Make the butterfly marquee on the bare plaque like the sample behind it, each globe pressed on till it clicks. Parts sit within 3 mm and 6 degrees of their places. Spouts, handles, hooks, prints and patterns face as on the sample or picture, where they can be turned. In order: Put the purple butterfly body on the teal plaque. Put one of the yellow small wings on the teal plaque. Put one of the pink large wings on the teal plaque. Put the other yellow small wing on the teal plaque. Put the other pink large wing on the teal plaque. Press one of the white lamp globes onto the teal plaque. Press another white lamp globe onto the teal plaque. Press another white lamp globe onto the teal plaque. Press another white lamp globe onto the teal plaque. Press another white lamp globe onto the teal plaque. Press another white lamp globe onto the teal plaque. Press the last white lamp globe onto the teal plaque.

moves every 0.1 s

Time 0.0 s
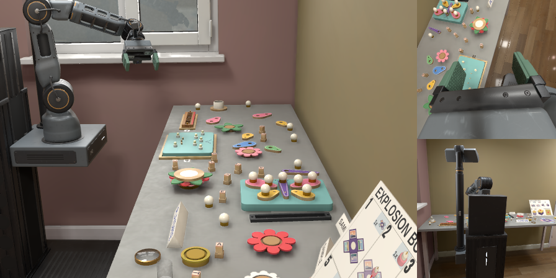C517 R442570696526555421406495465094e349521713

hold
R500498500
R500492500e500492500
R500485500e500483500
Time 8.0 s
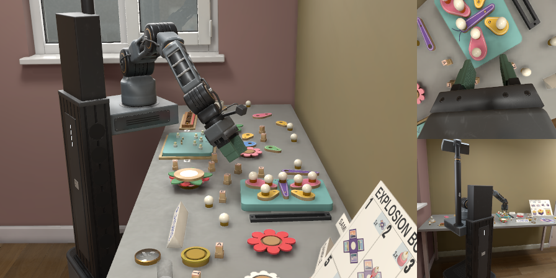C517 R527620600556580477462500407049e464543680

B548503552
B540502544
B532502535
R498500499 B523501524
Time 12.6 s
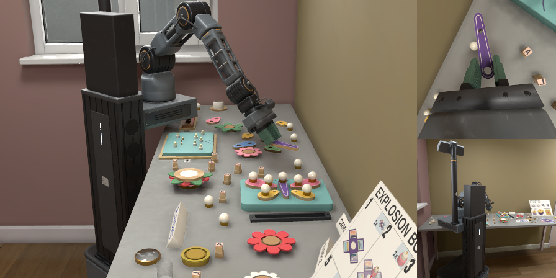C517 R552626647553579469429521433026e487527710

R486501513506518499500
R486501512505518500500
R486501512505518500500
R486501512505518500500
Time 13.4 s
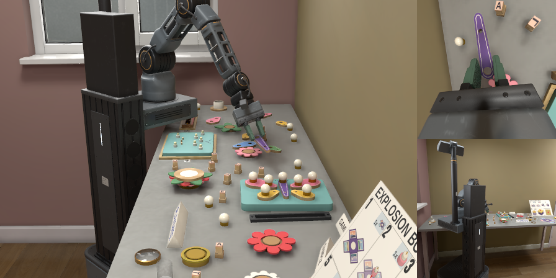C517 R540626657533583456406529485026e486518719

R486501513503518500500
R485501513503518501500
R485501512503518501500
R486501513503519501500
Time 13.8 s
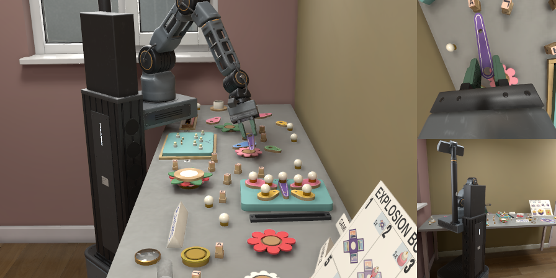C517 R534626662521585452405529509026e486516723

R486501513503519501500
R486501513502518501500
R486501513502518501500
R486501513503518502500
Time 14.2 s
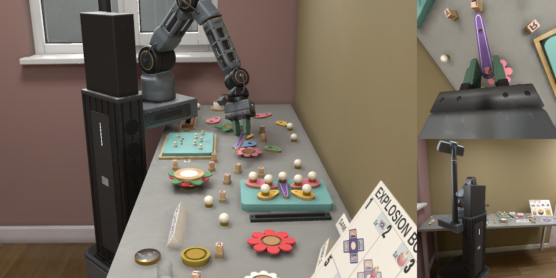C517 R527627669505587452413527541026e486514726

R486501513503519502500
R485501513502519502500
R485500513502518502500
R486500513502518502500
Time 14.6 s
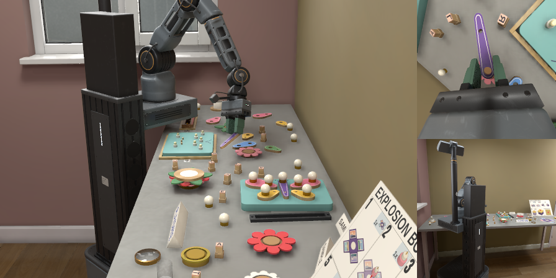C517 R521627675489589456427523565026e487513728

R486501513502518503500
R485501514502518503500
R485500515502519503500
R486500515502519503500
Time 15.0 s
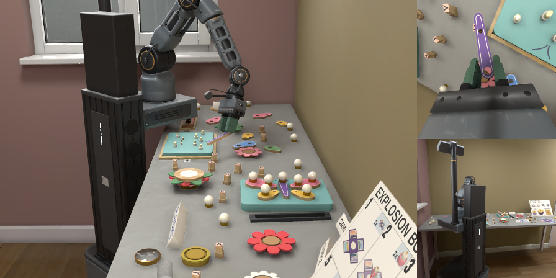C517 R514627681473589464448518584026e487513729

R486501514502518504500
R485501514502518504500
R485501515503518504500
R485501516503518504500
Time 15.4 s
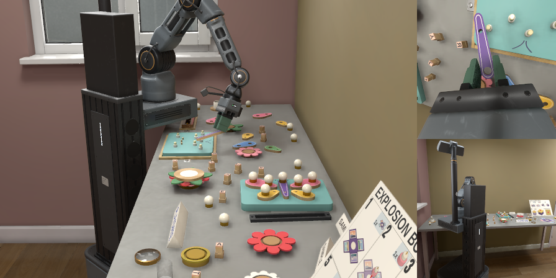C517 R509627687461589475470514594026e488513729

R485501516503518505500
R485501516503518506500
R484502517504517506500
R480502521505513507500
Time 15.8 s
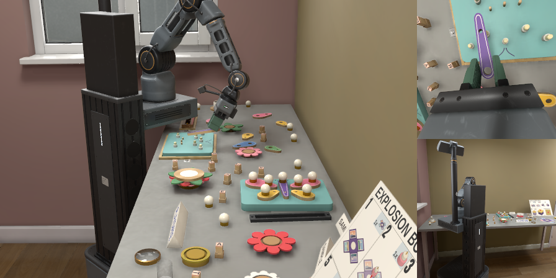C517 R501628696448585493499507600026e488514728

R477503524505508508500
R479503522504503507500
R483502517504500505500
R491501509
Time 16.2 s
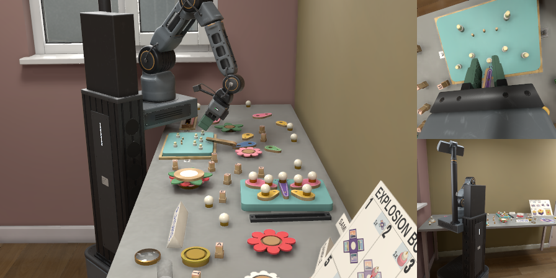C517 R492629705440580503505501600023e489514729

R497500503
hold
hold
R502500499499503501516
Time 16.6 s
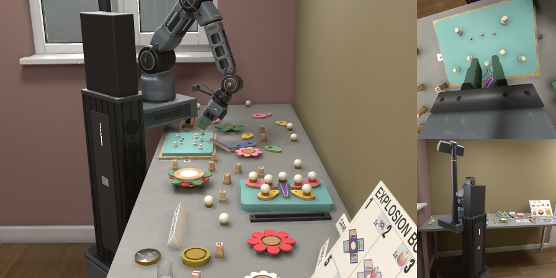C517 R491629706440580503505500600023e488514729

R505501498499507502500
R507501497498512503500
R509501496497515503500
R511501496497516504500
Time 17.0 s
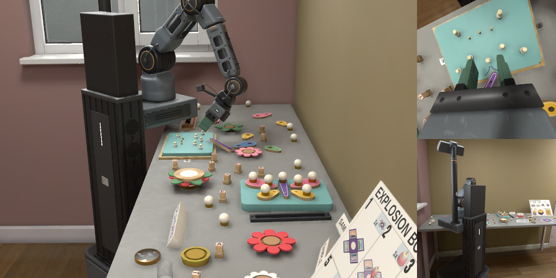C517 R493629705438578509519503598039e491517726

R511501496497517504500
R511501496496517504500
R510501496496517504500
R511502496497516504500
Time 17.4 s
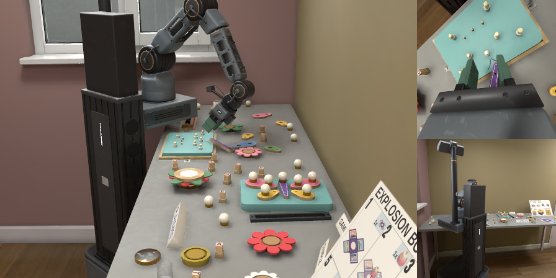C517 R498630703437575521543510590039e493522722

R512502495497516504500
R515502494497515504500
R517502492498513503500
R519503491499507502500
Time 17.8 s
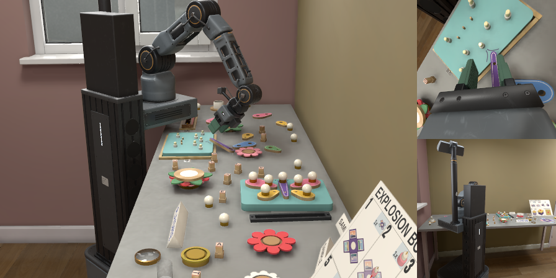C517 R505631700439572534564518575039e495528718

R519503491
R512502494499500500500
hold
hold
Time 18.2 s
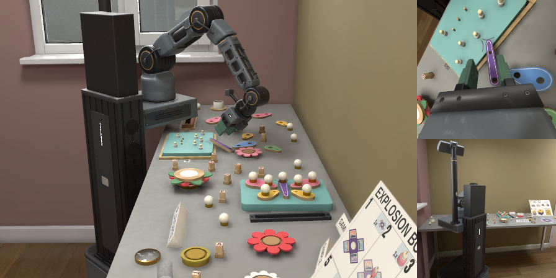C517 R511632697439572535565519574039e498532717

hold
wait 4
R499500500
hold
hold
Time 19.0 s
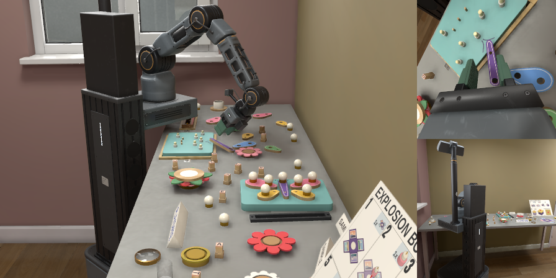C517 R510632697440572534565519574039e497531717

hold
R502508500501500500500
R504517501
R503521501
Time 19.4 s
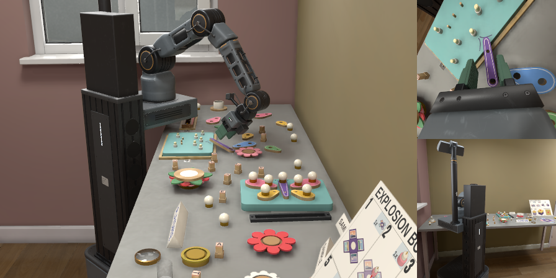C517 R511637698439571535565518574039e499534716

R501521501
R498517500
R497512500
R498506500
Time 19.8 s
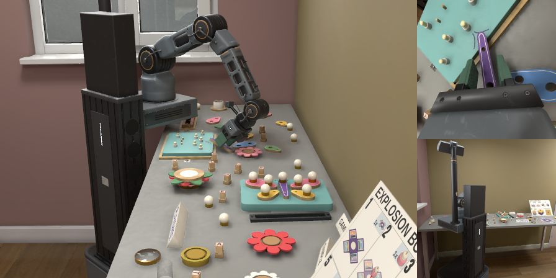C517 R511643698440571535565518574039e501539714

hold
hold
R500500500500500500479
hold
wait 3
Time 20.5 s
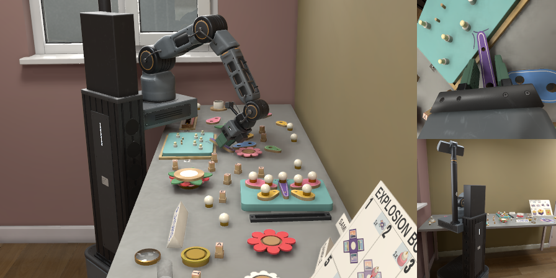C517 R511644698440572535565518574029e501540714

hold
hold
hold
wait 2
R500487500
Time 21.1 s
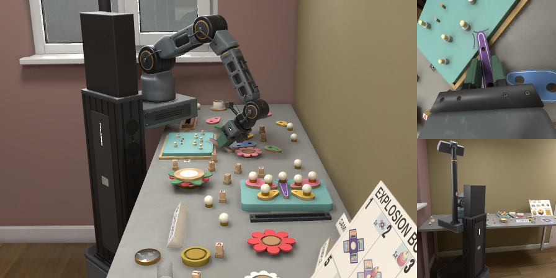C517 R511643698439571535565518574023e501540714

R498474501500499499500
R490471503500494497500
R483475504501488496500
R479484505501484494500
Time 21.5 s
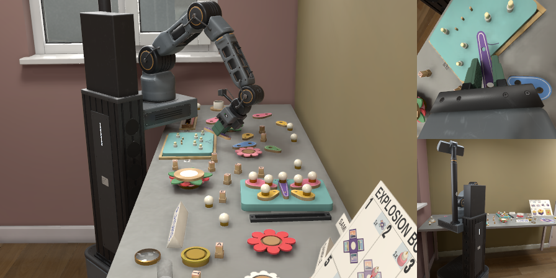C517 R505631699440575528556515582023e496528718

R476493506501483493500
R476498506501483494500
R476501506502483494500
R476502506503482494500
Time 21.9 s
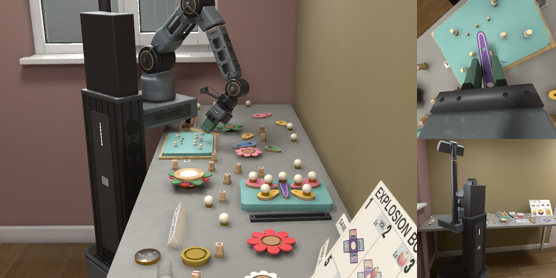C517 R495631702442580514533507594023e490519723

R476501506503483494500
R476501507503484494500
R477502507503484495500
R481501506502488496500
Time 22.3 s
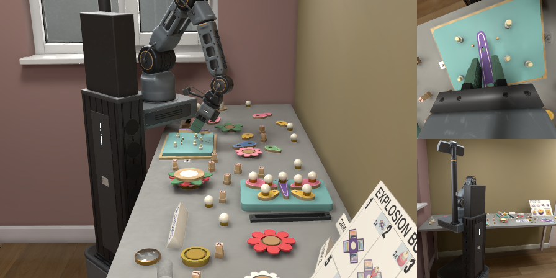C517 R485632704447584505512501599023e484512727

R487500504502493497500
R493500502501496499500
hold
hold
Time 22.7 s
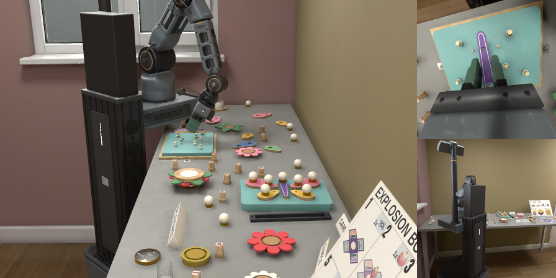C517 R482632705448586503504500600023e482510727

hold
R497509499
R495517499
R497516499500501500500
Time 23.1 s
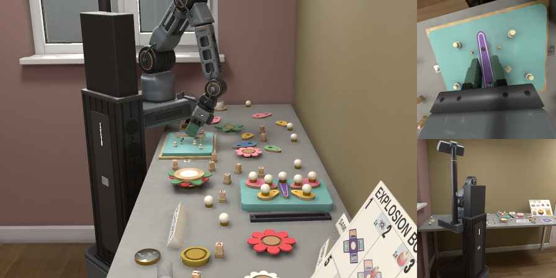C517 R480636705448585503505500600023e484513725

R499512500
R500511500
R500511500
R500507500
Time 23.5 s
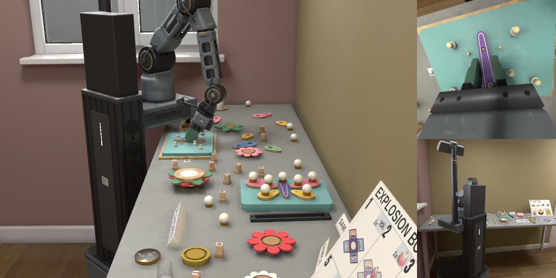C517 R480641705448585503505500600023e487517722

hold
hold
R500500500500500500512
hold
hold
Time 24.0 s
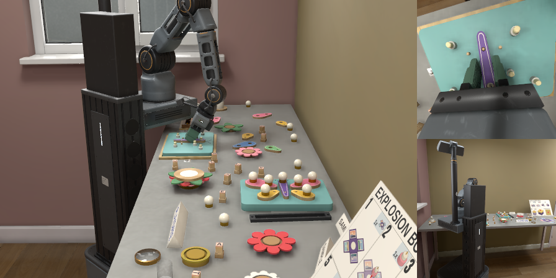C517 R480641705448586503505500600030e487517722

hold
hold
hold
R500487500500500500534
R502474502500499500500
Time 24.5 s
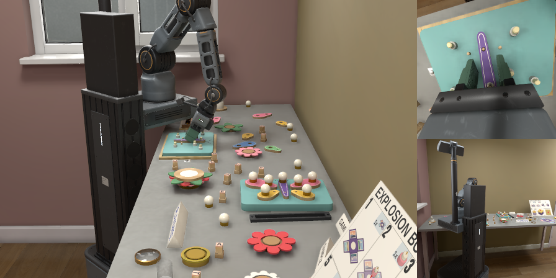C517 R480641705448585503505500600039e485515723

R511469509500494500500
R521470515500488501500
R527479520500484501500
R530489522500482501500
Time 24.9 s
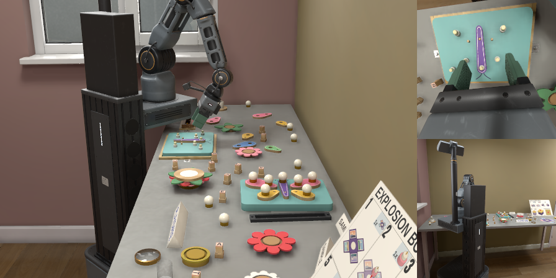C517 R488627711448585494489500599069e483507735

R531496522500481501500
R531500521500481500500
R530501520500482500500
R529501520500482500500
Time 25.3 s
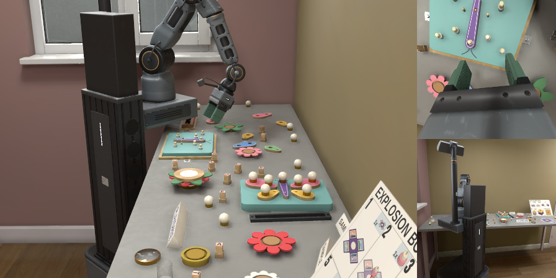C517 R502626720451585479461500592069e489508745

R528501520500482500500
R527501519500481501500
R528501518500481501500
R528501519500482500500
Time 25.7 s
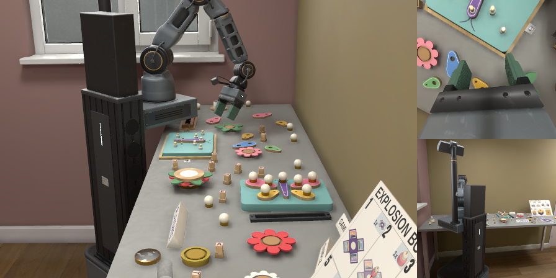C517 R515626729458584465436500577069e494510753

R527500519500482500500
R527500519500482500500
R528501519500481500500
R528501519500481500500
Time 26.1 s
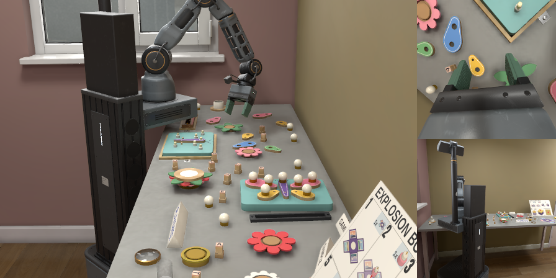C517 R527626738469584455417500556069e497512760

R528500519500482500500
R528500519499482500500
R528500519499481500500
R529500520500481500500
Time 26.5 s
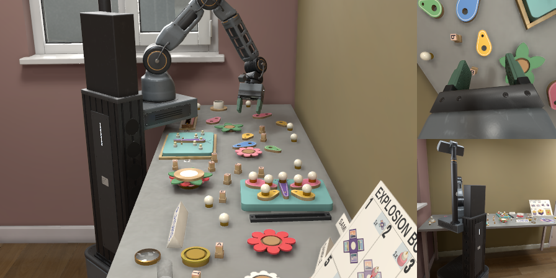C517 R540626746483583447405500530069e500515767

R530501521500482500500
R531501522500482499500
R531501523500481499500
R532502523499481500500
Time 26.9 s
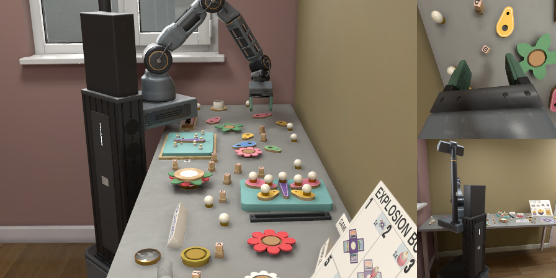C517 R554627756499583444400500501069e502518772

R534505524499482500500
R535507526500482499500
R536509528500486499500
R536512527500491500500
